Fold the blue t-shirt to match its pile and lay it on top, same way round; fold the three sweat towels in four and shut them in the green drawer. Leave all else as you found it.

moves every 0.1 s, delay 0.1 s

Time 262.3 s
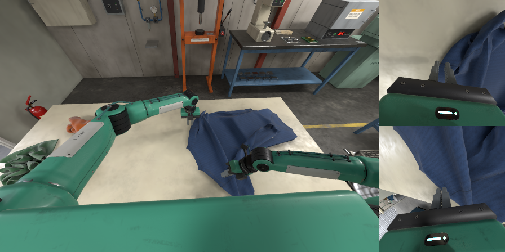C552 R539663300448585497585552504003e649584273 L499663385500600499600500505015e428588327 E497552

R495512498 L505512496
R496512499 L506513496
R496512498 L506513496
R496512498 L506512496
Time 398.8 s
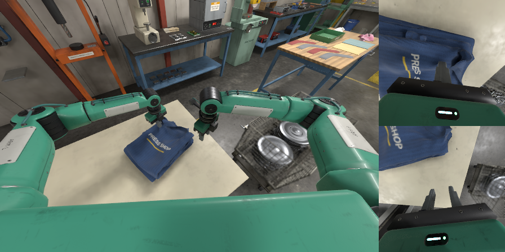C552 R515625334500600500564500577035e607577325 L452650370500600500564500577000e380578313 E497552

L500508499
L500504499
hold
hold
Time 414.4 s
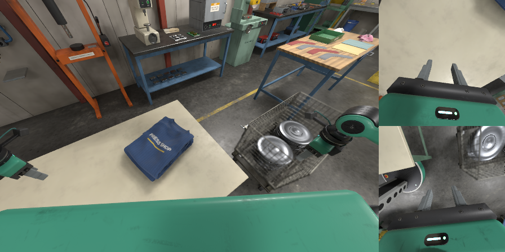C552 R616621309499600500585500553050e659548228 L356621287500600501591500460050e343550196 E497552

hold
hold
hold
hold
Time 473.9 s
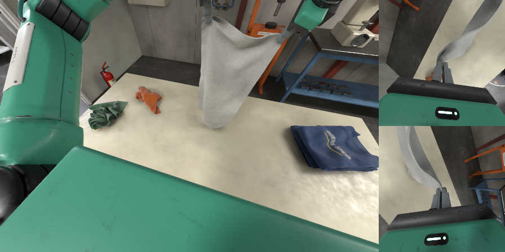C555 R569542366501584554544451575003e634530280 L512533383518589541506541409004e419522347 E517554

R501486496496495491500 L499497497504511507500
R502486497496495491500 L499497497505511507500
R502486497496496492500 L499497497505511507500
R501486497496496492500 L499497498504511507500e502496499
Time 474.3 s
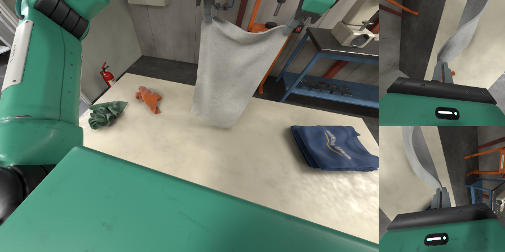C555 R570536365509587549532451581003e630524282 L512532382515588544486546412004e419521347 E517554

R501491497 L499498498502507504500
R500496498499499498500
hold
hold
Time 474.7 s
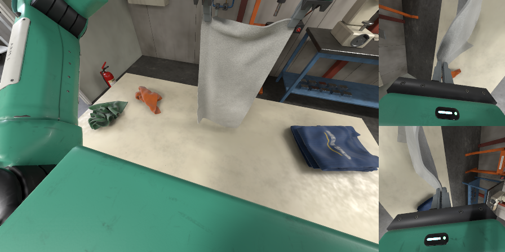C555 R570532364514588546525452584003e627521283 L512532382514588546474548416004e419520347 E517554

hold
hold
L500499498
hold
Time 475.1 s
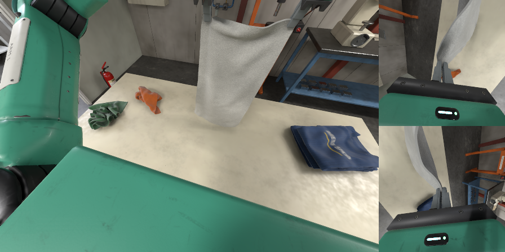C555 R570532365514588545525452584003e627521283 L512532382514588546475548416004e419520347 E517554

L500499498
hold
hold
hold
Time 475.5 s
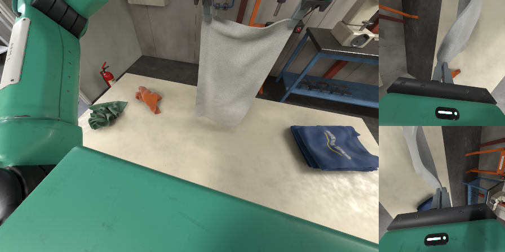C555 R570532365514588545525452584003e627521283 L512532382514588546475548416004e419520347 E517554

hold
hold
hold
hold
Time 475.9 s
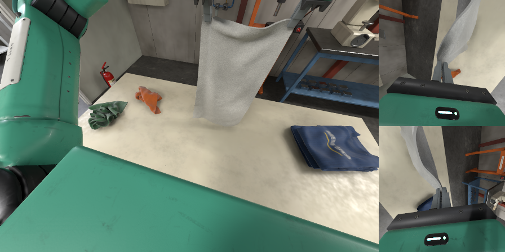C555 R570532365514588545525452584003e627521283 L512532382514588546475548416004e419520347 E517554

hold
hold
hold
hold
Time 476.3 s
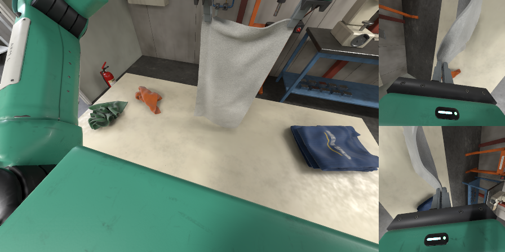C555 R570532365514588545525452584003e627521283 L512532382514588546475548416004e419520347 E517554

hold
hold
hold
hold
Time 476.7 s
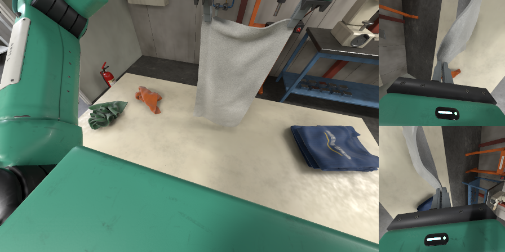C555 R570532365514588545525452584003e627521283 L512532382514588546475548416004e419520347 E517554

hold
hold
hold
hold
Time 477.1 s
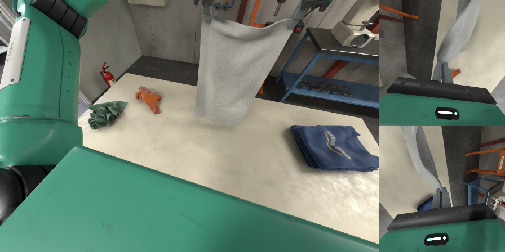C555 R570532365514588545525452584003e627521283 L512532382514588546475548416004e419520347 E517554

hold
hold
hold
hold
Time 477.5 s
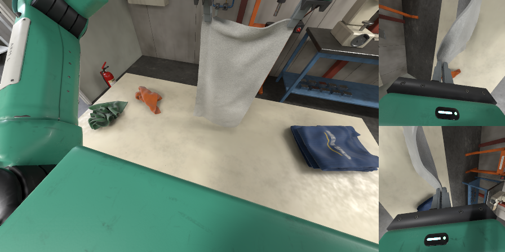C555 R570532365514588545525452584003e627521283 L512532382514588546475548416004e419520347 E517554

hold
hold
hold
hold
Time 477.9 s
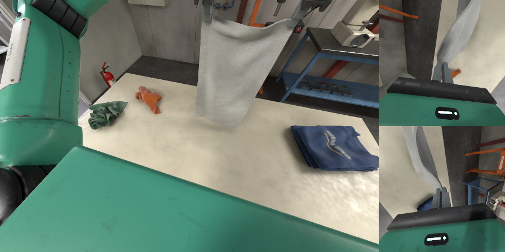C555 R570532365514588545525452584003e627521283 L512532382514588546475548416004e419520347 E517554

hold
hold
hold
R500511492498500501500 L495511494498500501500
R501522485496500501500 L491522488496500502500
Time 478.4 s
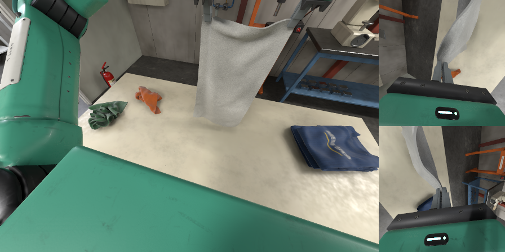C555 R570533364514588545525453584003e627521283 L512533382514588545475548416004e419520347 E517554

R499524481495500501500 L491524483495500502500
R496522479494500502500e507508496 L491522480494500502500
R494520476494500502500 L492521477494501502500
R493519475494500502500 L492519475494501502500e493506500
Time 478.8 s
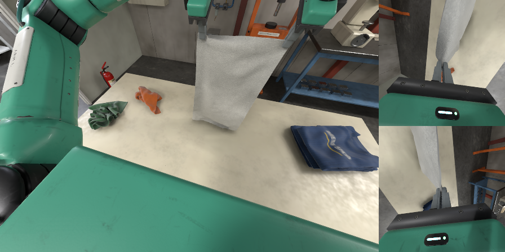C555 R569544356512592538527460588003e631525281 L508544375511592538474540412004e415525347 E517554

R492519475493500502500 L492519475493500502500
R493520476493500502500 L493519476493500502500
R493520477493500502500e505499493 L493520477494500502500
R493520477493500502500e505494491 L493520477494500502500
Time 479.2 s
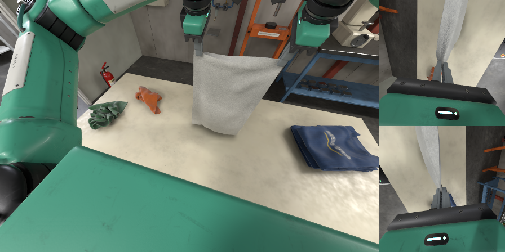C555 R567553346509595529528469591003e634529280 L505553365509595530472531409004e412528348 E517554

R492519476494500502500 L493520476493500502500
R493521477494500502500 L493520476493500502500
R493521478493500502500 L493521477493500502500
R493521477493500502500 L493521477493500502500
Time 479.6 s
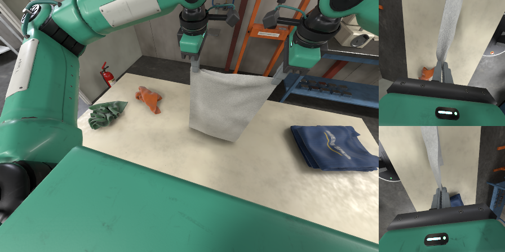C555 R564562336506598520529479593003e637529277 L502562355506598521472522407004e409532348 E517554

R493521477493500502500 L493520477493500502500
R493521477493499502500 L493520477493500502500
R493520477494500502500 L493520477494500502500e496508500
R493520477494500502500e503510499 L493521477494500502500
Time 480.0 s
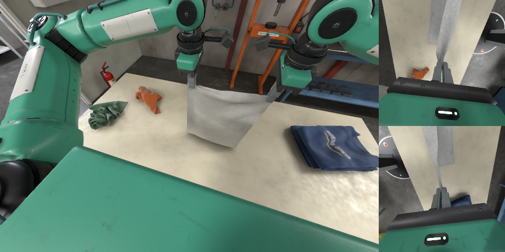C555 R561572326503599510529489595003e638534276 L499572345503599511471511405004e407537348 E517554

R493520478494500502500e502507499 L493520477493501502500
R493521478493500502500 L493521477493500502500
R493522478493500502500 L493521478494500502500
R493521478494500502500 L493520478494500502500
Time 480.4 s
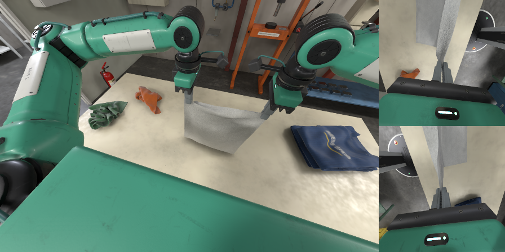C555 R558581317501600501529499596003e640538275 L496582336501600501471501404004e406542349 E517554

R493521478494500502500 L493521477493500502500
R493521478494500502500 L493521478493500502500
R493521478494500502500 L493521478494500502500
R493520478494500502500 L494520478494500502500
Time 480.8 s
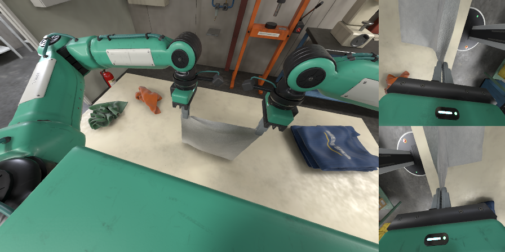C555 R555591307498600492529509595003e641544275 L493591326498600492471491405004e404547349 E517554

R494520478493500502500 L494520478493500502500
R494521478493500502500 L493520477493500502500
R493521477493500502500 L492521477493500502500
R492520477493500502500e501511500 L493520477493500502500
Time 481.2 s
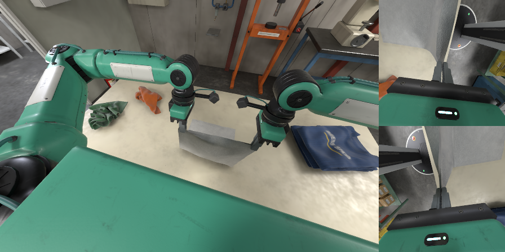C555 R552601298495598482529519594003e642550275 L491601317495598482471481406004e404554349 E517554

R492520477493500502500e501512500 L493520477493500502500
R494517479494500502500 L493518479493500502500e498511499
R496511486496500502500 L496510486e499506499
L499502495
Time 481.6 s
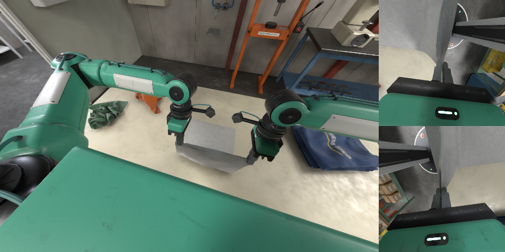C555 R550609289492596472528529592003e642555275 L488609308492596472472471408004e403560348 E517554

hold
hold
hold
hold
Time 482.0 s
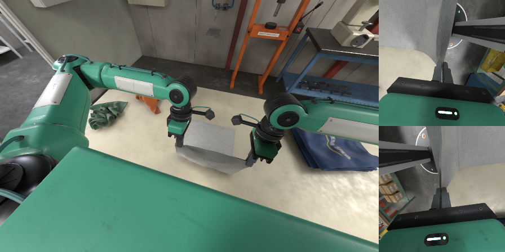C555 R549610289491596472528529591003e642556274 L488610308492596472472471408004e403561348 E517554

hold
R499499500
hold
hold
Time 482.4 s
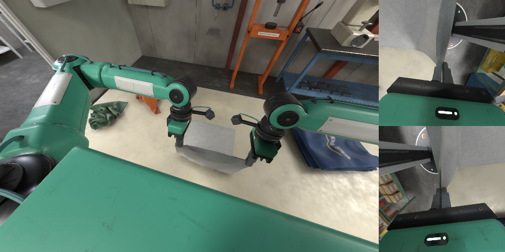C555 R549610289491596472528529591003e642556275 L488610308492596472472471408004e403561348 E517554

hold
hold
hold
hold
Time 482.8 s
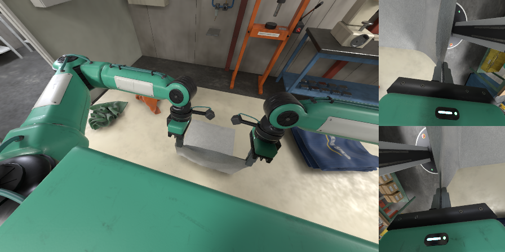C555 R549610289491596472528529591003e642556275 L488610308492596472472471408004e403561348 E517554

hold
hold
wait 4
R502501509499500500500 L501502510
R504503520498500500500 L502504521
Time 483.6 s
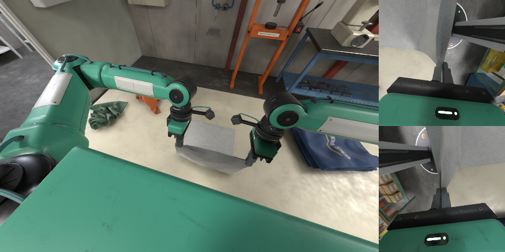C555 R550610291491595472528530591003e642557275 L488610310492596472472471408004e403561349 E517554

R505504524497500501500 L503504526
R504504524498500501500 L503504525
R504504523498500500500 L503504523
R505504523498500500500 L503505523
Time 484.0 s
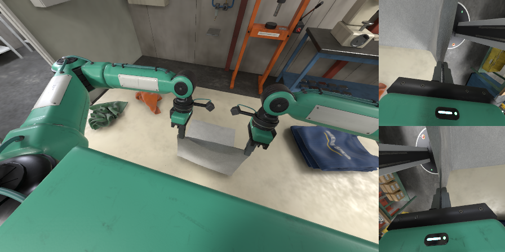C555 R551612300490594468527533590003e640558276 L489612319492596472472470409004e402562348 E517554

R505506522498500501500 L503506522
R505508521497500501500 L504508521
R505509521497500501500 L504509521
R505509521497500501500 L504509521e506500502
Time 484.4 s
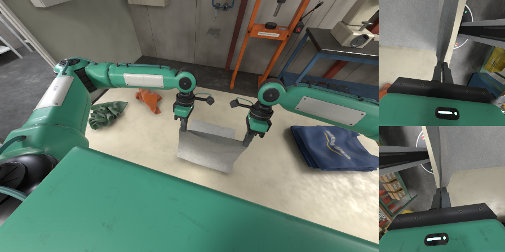C555 R554615311489593464527538589003e638561280 L491615330492596472472471409004e402564348 E517554

R505509521497500501500 L504509521
R505509521497500501500 L503509521
R505510521497500501500e491505510 L503510520
R505511520497500501500e490503511 L504511519
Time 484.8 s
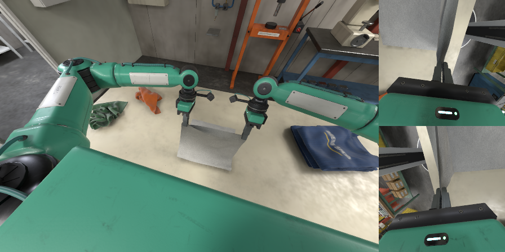C555 R556620320488590459526543586003e635563283 L493620340492596472472470409004e404564348 E517554

R505512519497500501500 L504513518
R505514518497500501500 L505514518
R506514518498500501500 L505514518
R506514518498500500500 L504514518
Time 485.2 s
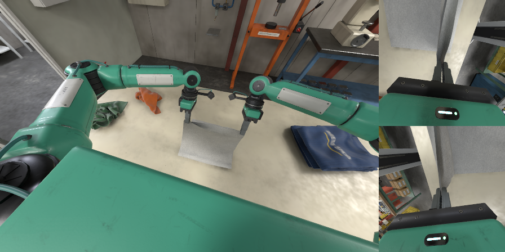C555 R558626329486588454525548584003e631566287 L495626348492596472472470409004e407567349 E517554

R506514518497500500500 L504514517
R505514518497500501500 L504514517
R505515517497500501500 L504515517500500501500
R505516516497500501500 L504516516
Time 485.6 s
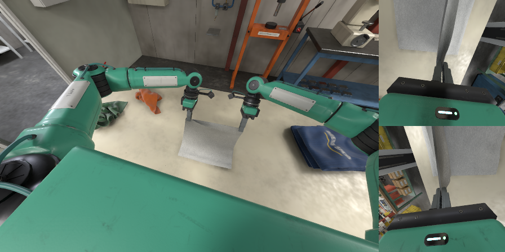C555 R561632338485585450525552582003e626570291 L497632357492595471472470409004e411570350 E517554

R505517516497500501500 L504517516499500500500
R504517515497500501500 L504517515499500500500
R504517515498500500500e482507512 L504517514499500501500
R505518515498500500500e480507513 L504518514499500501500
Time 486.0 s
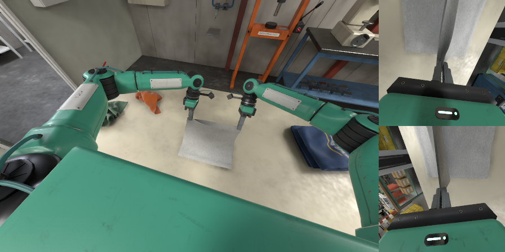C555 R563640345484583446524556579003e619574296 L499640364491595470473468409004e416574350 E517554

R505518515497500501500 L504518514499500500500
R505518514497500501500 L503518514499500500500
R504518514497500501500 L504519514499500501500e518508501
R504519513 L504519513e518507501
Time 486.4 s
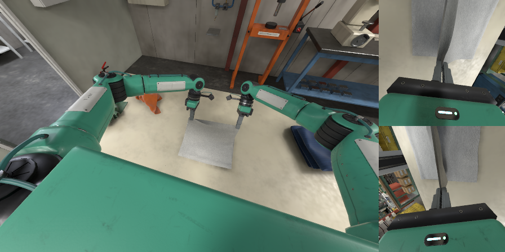C555 R565649353482580442523560576003e611578300 L501649371491594468473466410004e421578350 E517554

R505520512498500500500 L504519512e517509500
R505520512498500500500 L503520511e516510499
R504521512498500500500 L503520510
R504519510498499500500 L503519510
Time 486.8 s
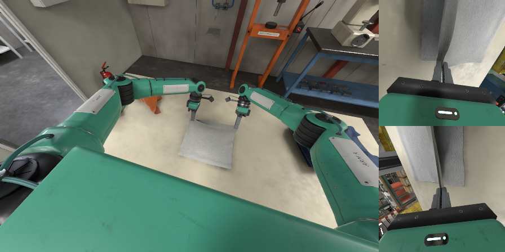C555 R567659360481577439523564573003e595585306 L503659377490594467473466410004e429582350 E517554

R502511505 L502511506
L500503501
hold
hold
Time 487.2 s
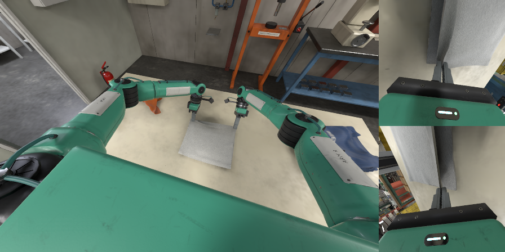C555 R567662361482576438522565573003e589587308 L503662379490594467473466410004e432584350 E517554

hold
hold
hold
R500498496
hold
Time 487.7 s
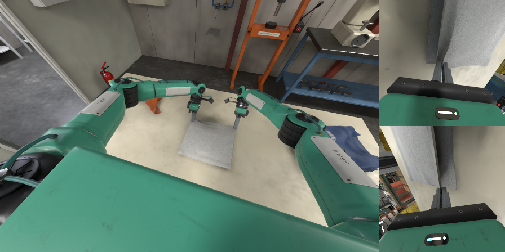C555 R567662361482576438522565573003e589587308 L503662379490594468473466410004e432584350 E517554

hold
hold
R501504500 L500504500501500500500
R502509502 L501509502503500499500
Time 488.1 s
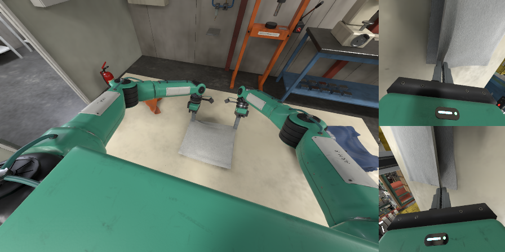C555 R567662361482576438522565573003e589587308 L503662379490594468473466410004e432584350 E517554

R502512503 L501512502504500498500
R502510502e445509507 L501510502504500499500
Re460506504 L500506501503500500500
R500498496
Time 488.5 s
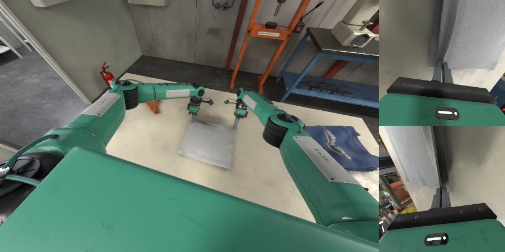C555 R568667363481576438522565573003e574590310 L504667380492596472473471408004e432586349 E517554

hold
hold
hold
hold
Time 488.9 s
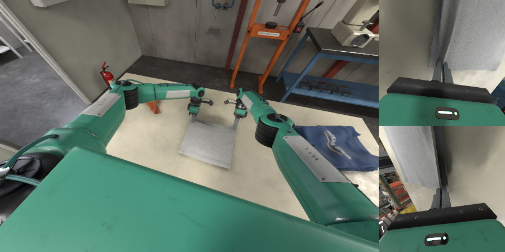C555 R568667364482576438522565573003e570591311 L504667380492596473473472408004e431586350 E517554

R501497496501500500517e513498498 L500499500501500499520
R501496496502500500500e526496497 L501498502502500499500
R501495497503501499500e525496498 L502498503502500500500
R501495498503501499500e515497499 L502498502502500500500
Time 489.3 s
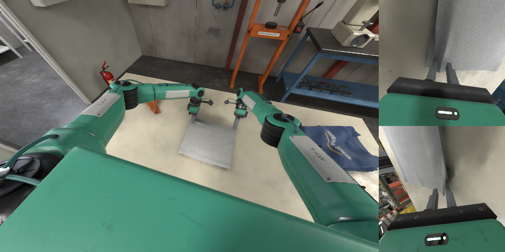C555 R569667364482578439522563574020e580589310 L504667381493597475472474408024e432586349 E517554

R501495499503500500500e508498500 L501498502502500499500
R500495500503500500500e505498501 L500498502
L500498500501500500500
hold
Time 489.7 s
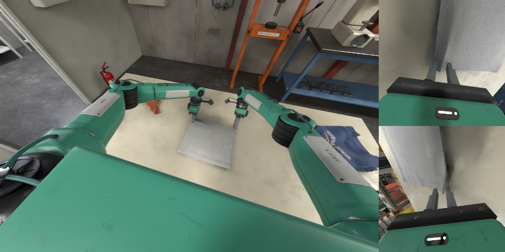C555 R569666365483580442523560576020e585588309 L504667383494597477472476407024e431585350 E517554

hold
hold
R501492501506500498500 L501492502502500499500
R502485505512500496500 L502485505505500498500
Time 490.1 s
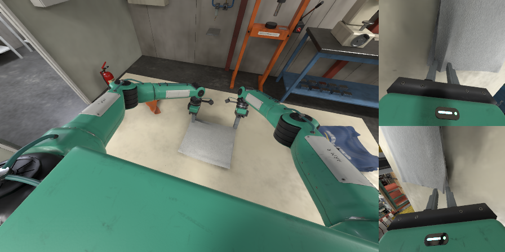C555 R569666365483581444524559577020e585587309 L505667382493597478472477407024e431585349 E517554

R504481506515500495500 L503482506506500498500
R503481505515500495500 L502482505506500499500
R504479500514500496500 L498480503506500499500e493487503
R506479494513500497500 L495478501506500498500
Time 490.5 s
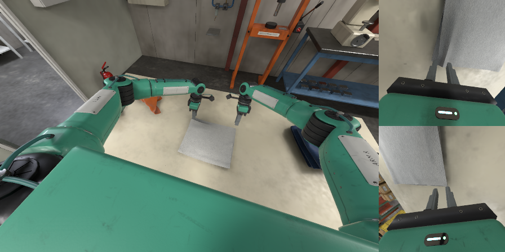C555 R570658368490592463527539588020e603579305 L505659385496599486472486405024e428582350 E517554

R507478490513500497500 L493476500506500498500
R507478489512500496500 L493476499506500498500
R507477490512500496500e526481483 L493476499506500498500
R506480491511500497500e521483486 L494478499506500498500
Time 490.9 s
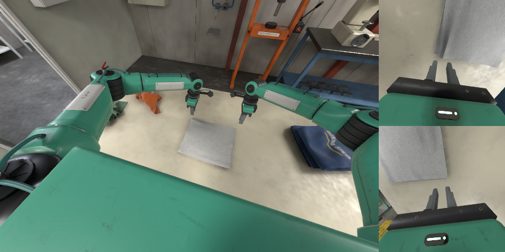C555 R573649364495598482528519594020e619571297 L502649386499600496471496404024e420575351 E517554

R504487494507500498500 L496486499
hold
L500499500500500500500
hold
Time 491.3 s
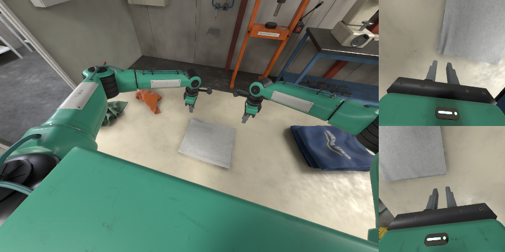C555 R575645363498600490529510595020e626566292 L501644386500600500471500404024e416572351 E517554

hold
hold
hold
hold
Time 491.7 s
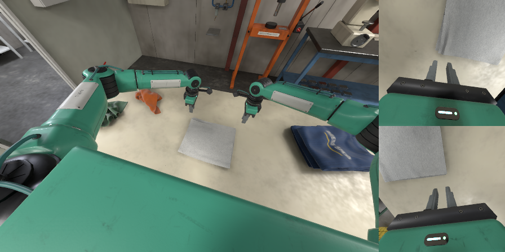C555 R575644363497599490529510595020e626566292 L501644386500600500471500404024e416572351 E517554

L500499499
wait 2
B500502500
B500510500
L499499499 B500520500
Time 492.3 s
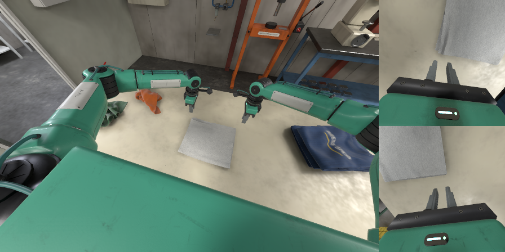C555 R575645363497599490529510595020e625566292 L501644386500600500471500404024e416572351 E517554

B500531500
B500540500
B500549500
B500555500
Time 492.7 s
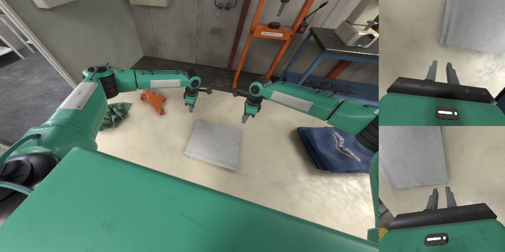C555 R574645363497599490529510595020e625566292 L500644386500600500471500404024e415572351 E517554

B500560500
L499499499 B501563500
B501565501
B500566501
